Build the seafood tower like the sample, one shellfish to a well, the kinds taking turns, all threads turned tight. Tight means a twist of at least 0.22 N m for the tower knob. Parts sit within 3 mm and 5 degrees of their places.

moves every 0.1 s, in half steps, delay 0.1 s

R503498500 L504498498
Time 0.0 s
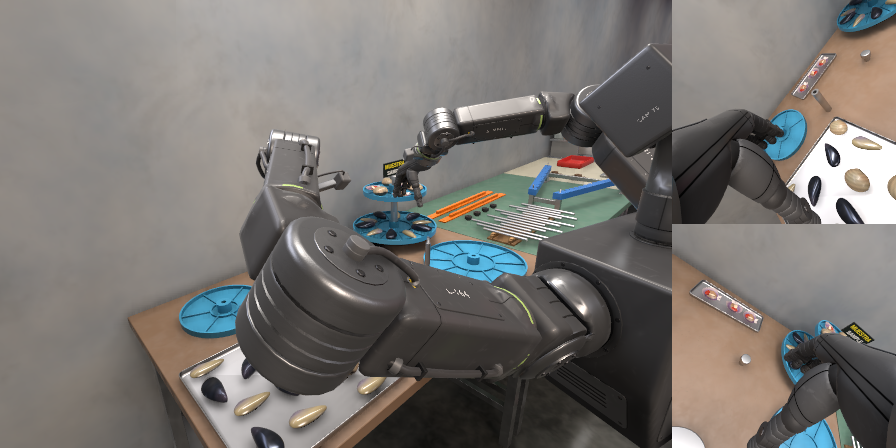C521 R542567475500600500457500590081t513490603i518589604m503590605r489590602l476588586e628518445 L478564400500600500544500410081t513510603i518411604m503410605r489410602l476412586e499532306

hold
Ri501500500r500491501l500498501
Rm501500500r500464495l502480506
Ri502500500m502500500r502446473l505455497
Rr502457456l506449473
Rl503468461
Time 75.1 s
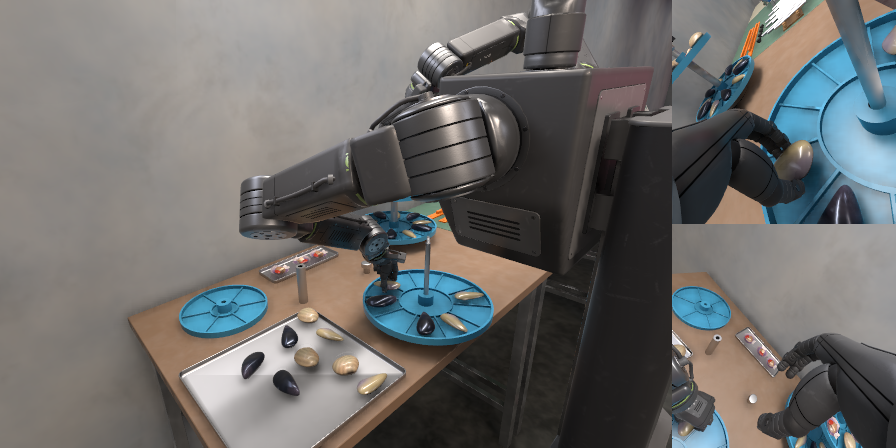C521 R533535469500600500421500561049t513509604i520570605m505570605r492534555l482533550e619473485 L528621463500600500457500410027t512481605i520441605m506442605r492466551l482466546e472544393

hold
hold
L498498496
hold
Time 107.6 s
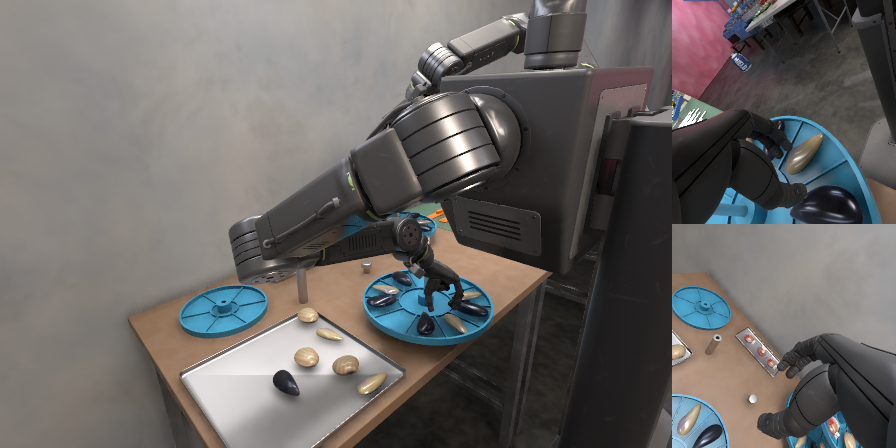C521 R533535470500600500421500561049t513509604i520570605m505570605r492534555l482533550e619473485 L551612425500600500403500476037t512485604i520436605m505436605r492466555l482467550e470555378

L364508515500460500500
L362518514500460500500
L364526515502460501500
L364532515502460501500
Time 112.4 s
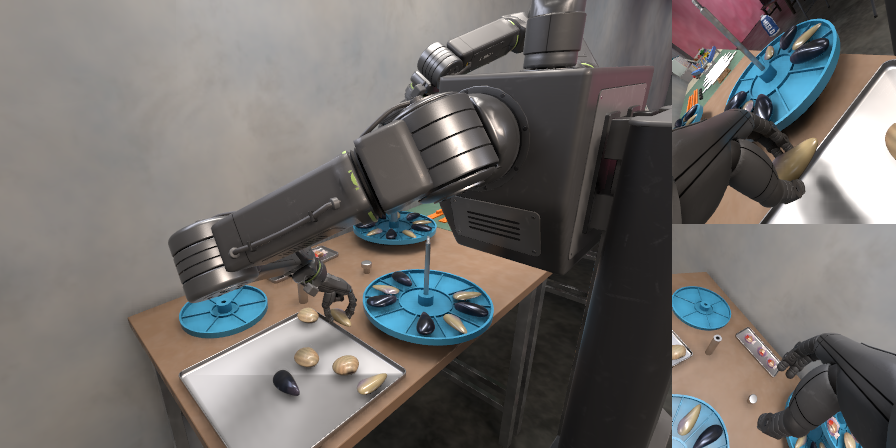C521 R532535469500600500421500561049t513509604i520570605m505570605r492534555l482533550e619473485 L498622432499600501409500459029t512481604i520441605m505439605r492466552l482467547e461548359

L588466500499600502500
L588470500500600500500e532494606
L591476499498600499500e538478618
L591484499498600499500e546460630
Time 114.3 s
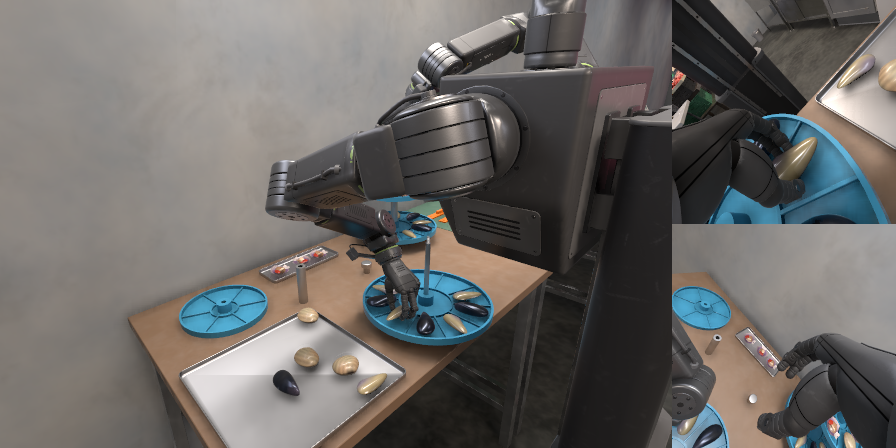C521 R533535470500600500421500561049t513509604i520570605m505570605r492534555l482533550e619473485 L531621433499600500445500583028t512481604i520441605m505440605r492466552l482467547e482540405

L498500496
hold
hold
L499506494506504508500
L499510494514506514500
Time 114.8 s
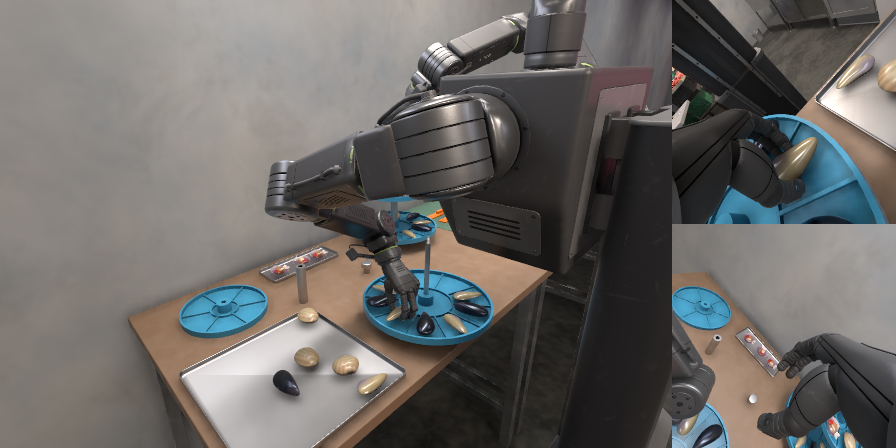C521 R533535470500600500421500561049t513509604i520570605m505570605r492534555l482533550e619473485 L531621433499600500445500583028t512481604i520441605m505440605r492466552l482467547e482540405

L501510493514506514500
L499508494510504510500t500497499
Lt500499500i500501500m500501500
Lt500501500i500499500m500499500
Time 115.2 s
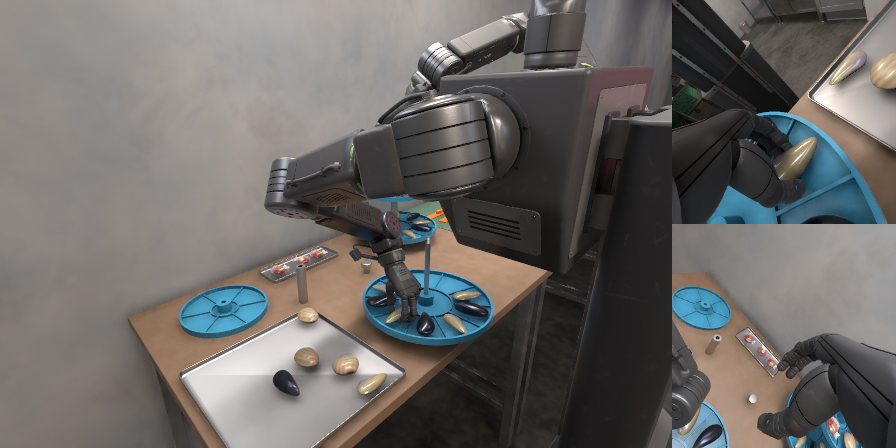C521 R533535470500600500421500561049t513509604i520570605m505570605r492534555l482533550e619473485 L531623433493600506447491585029t512481604i520441605m505440605r492466552l482467547e482539405

Lt500501500i500498500m500498500
Lt500502500i500497500m500498500
Lm500498500
Li500499500
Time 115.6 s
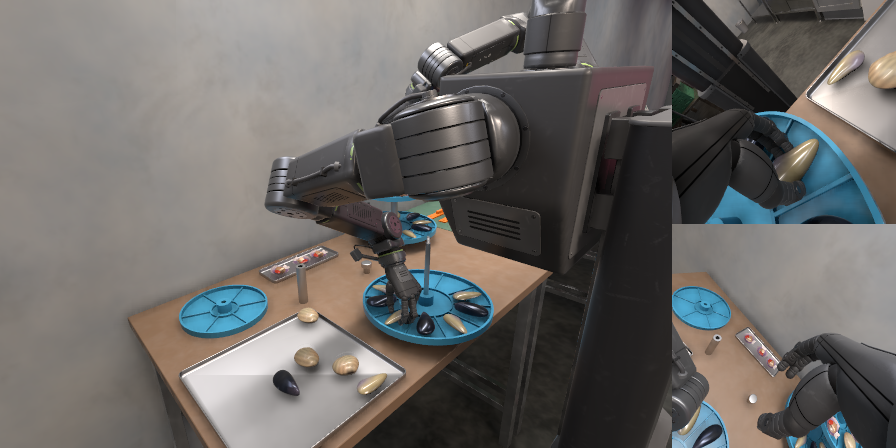C521 R533535470500600500421500561049t513509604i520570605m505570605r492534555l482533550e619473485 L530623433492599506448490585032t512483604i520439605m505438605r492466552l482467547e482539406

L501494498
L501490498m500499500
L503476497500498500500
L505462497500492500500i500499500r500500502l500500501
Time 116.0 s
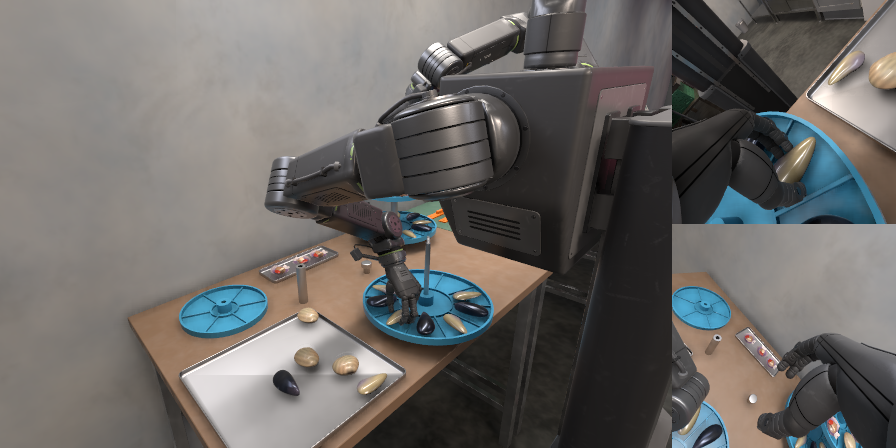C521 R533535470500600500421500561049t513509604i520570605m505570605r492534555l482533550e619473485 L531623433492599506448490585034t512484604i520438605m505437605r492466552l482467547e482539406

L512452495498476499500r500501502e481472495
L522450492498458496500r500501502l500500501
L539452488497438495500r500500502l500500501
L554458485498424493500l500500501
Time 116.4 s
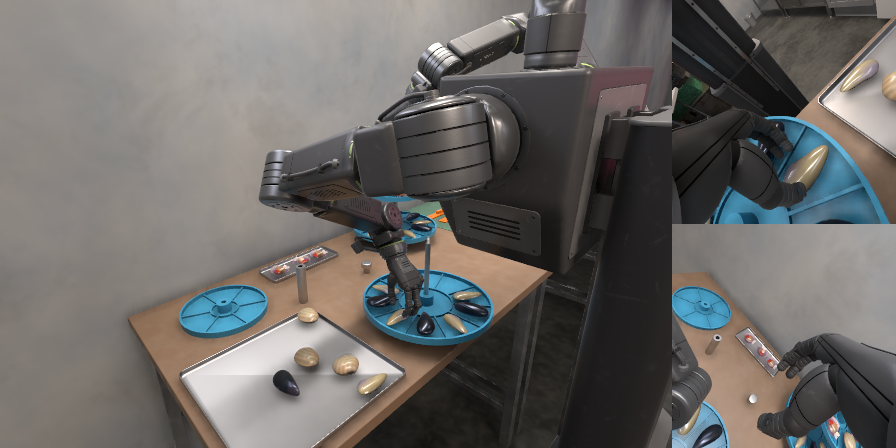C521 R533535470500600500421500561049t513509604i520570605m505570605r492534555l482533550e619473485 L532617432492600505440491579035t512484604i520437605m505436605r492466553l482467548e479535405

L568468480498414493500l500500501e472496472
L577480478499410492500l500500501e478498477
L581492476499408492500l500500501e481506476
L584500476500408490500r499500501e486522476
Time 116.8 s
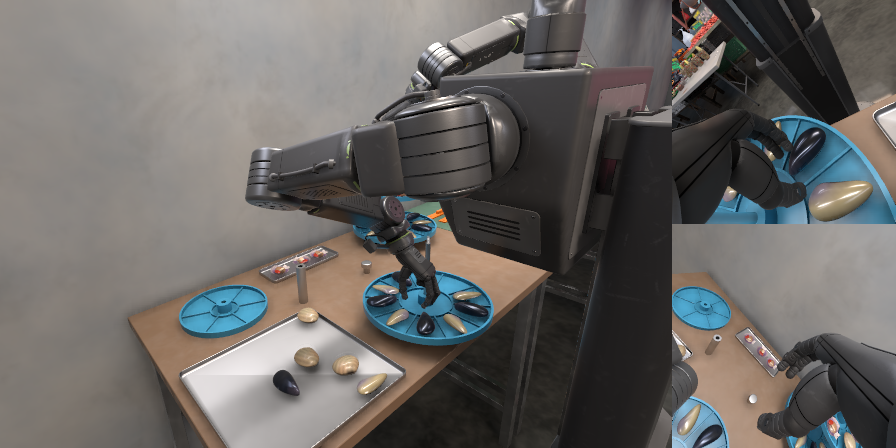C521 R533535469500600500421500561049t513509604i520570605m505570605r492534555l482533550e619473485 L541611430493600502412493548035t512484604i520437605m505436605r492466555l482467549e475534401

L581506476502412491500e490540471
L579510476502418491500e495562465
L569510479502432491500
L556510482504448493500l500501501
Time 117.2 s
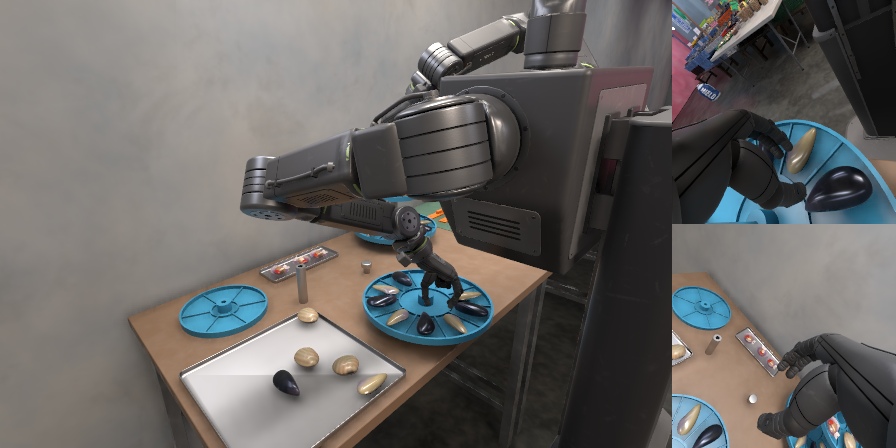C521 R533535470500600500421500561049t513509604i520570605m505570605r492534555l482533550e619473485 L554612427496600499400496502035t512484604i520437605m505436605r491466556l482467549e473538397

L537506489502468494500
hold
hold
L503500497
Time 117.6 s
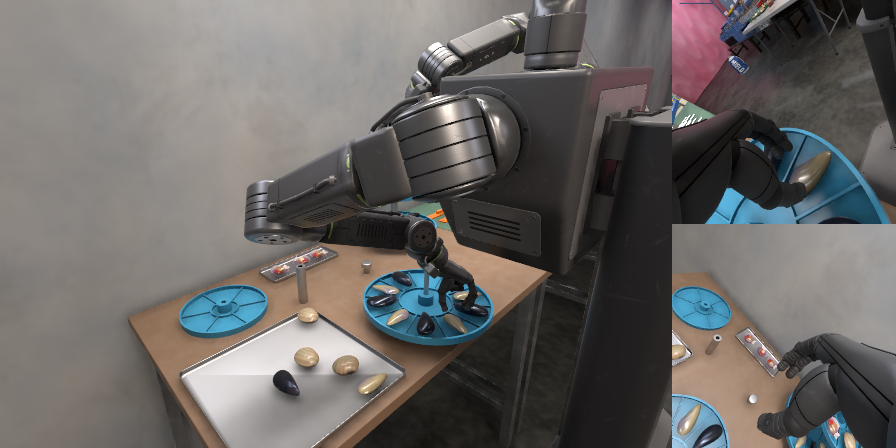C521 R533535469500600500421500561049t513509604i520570605m505570605r492534555l482533550e619473485 L561613425500600500402500479035t512484604i520437605m505436605r491466556l482468550e474546394

hold
hold
L501516496
L501534496
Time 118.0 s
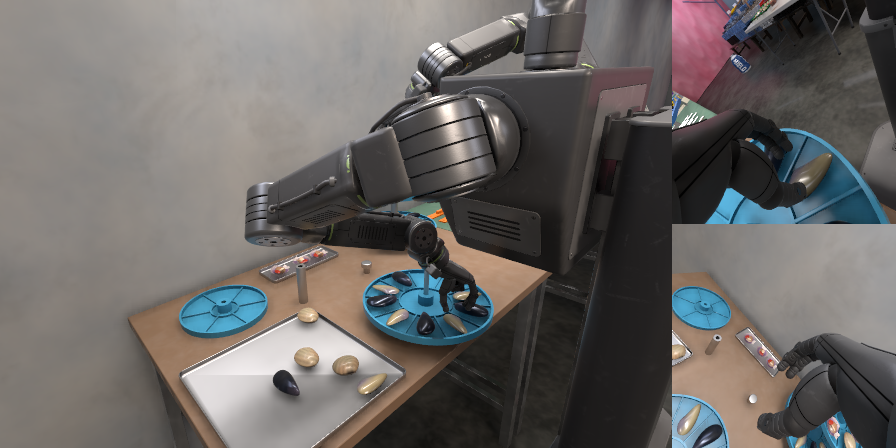C521 R533535469500600500421500561049t513509604i520570605m505570605r492534555l482533550e619473485 L561613425500600500402500479035t512484604i520437605m505436605r491466556l482468550e474547393

L503546497
L501548498502502501500
L501542498
L500534497
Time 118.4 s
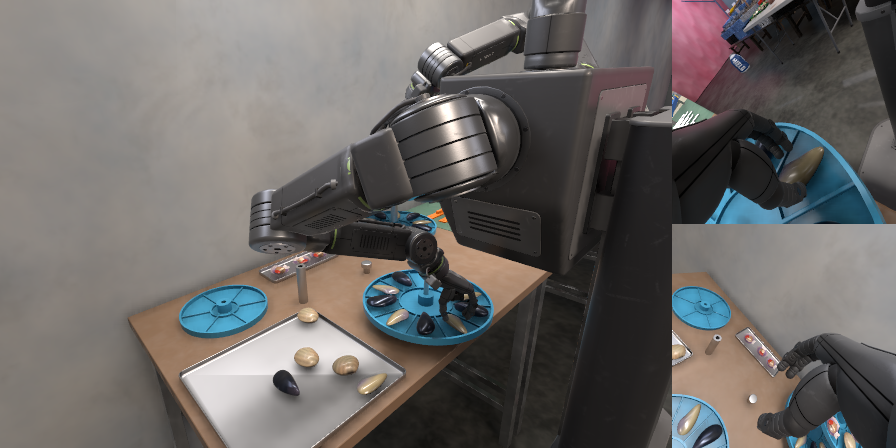C521 R533535469500600500421500561049t513509604i520570605m505570605r492534555l482533550e619473485 L561620425500600500402500479035t512484604i520437605m505436605r491466556l482468550e476550393

L500522497
L500512497
hold
hold
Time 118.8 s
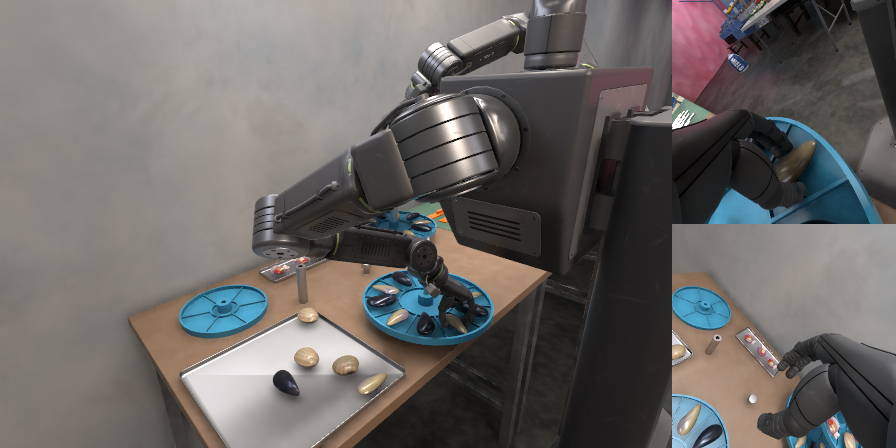C521 R533535469500600500421500561049t513509604i520570605m505570605r492534555l482533550e619473485 L561624425499600500402499479035t512484604i520437605m505436605r491466556l482468550e477552393

hold
Lt501495500i500504500m500505500
hold
Lm500505500
Lt500501500i500504501m500499500
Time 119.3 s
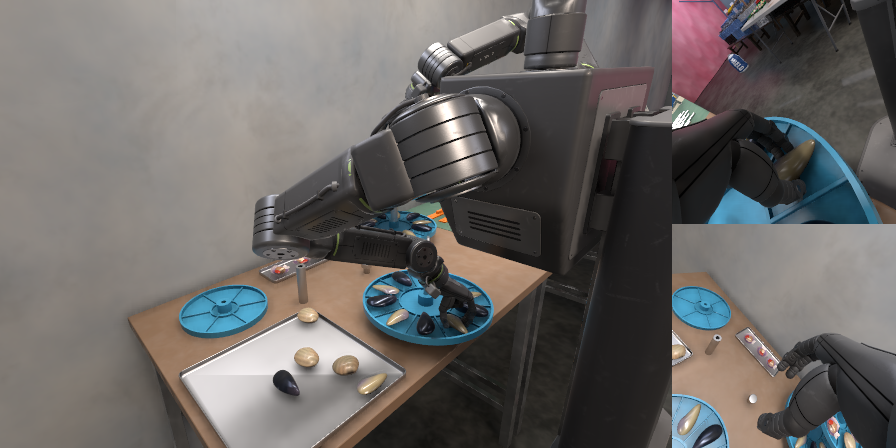C521 R533535469500600500421500561049t513509604i520570605m505570605r492534555l482533550e619473485 L561624425499600500402500480030t513482605i520440605m505439605r491466556l482468550e477552392

Lt500496499i499500500m500502499r500500499l501499499
Lr500500498l501499498
Lt500494499m500503499
L501498498t500496500i500501500m500503500r500500497l500500498
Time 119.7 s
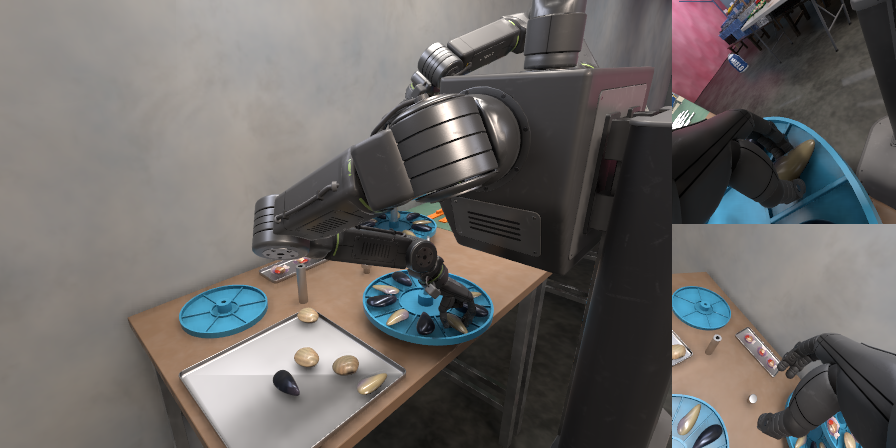C521 R533535469500600500421500561049t513509604i520570605m505570605r492534555l482533550e619473485 L561624425499600500402499479029t513481604i519440605m505439605r491466554l482467549e477552392

L501496498l500500498
hold
hold
hold
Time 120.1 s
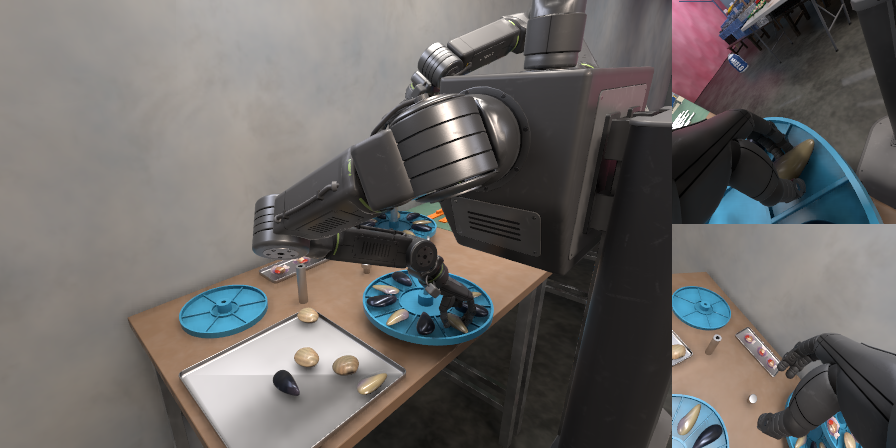C521 R533535470500600500421500561049t513509604i520570605m505570605r492534555l482533550e619473485 L561624425499600500402499480028t513481605i520441605m505440606r491466552l482467547e477552393

L497500500500494500500
L493500502500488500500
L493500502500488500500
hold
Lt500499500m500501500
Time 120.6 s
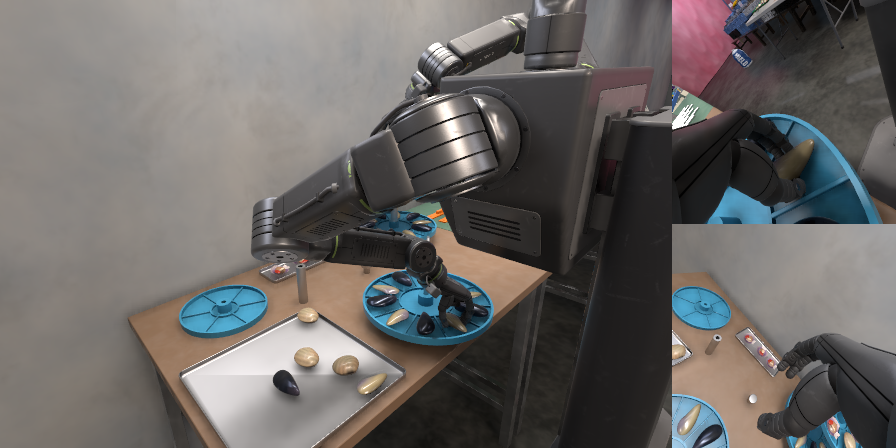C521 R533535469500600500421500561049t513509604i520570605m505570605r492534555l482533550e619473485 L561624426499600500403499475028t513481605i520441605m505440606r491466552l482467547e476553391

L500500497t500501500i500499500m500499500
Lt500501500i500498500m500498500
Lt500502500i500497500m500498500
Lt500503500i500497500m500497500
